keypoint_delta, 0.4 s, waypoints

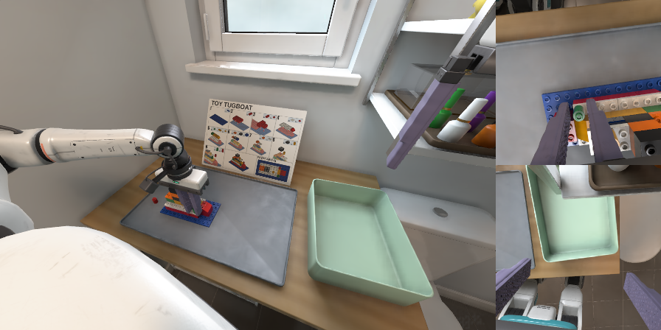R 281 153 161, 0 100 0, 85 0 -52, 128. L -175 455 316, 0 100 0, -96 0 30, 23. Base. Head 31 40. Camera 511, 0 64 77, 100 0 0

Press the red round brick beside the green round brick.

R500500500 L491465491501500499501500499
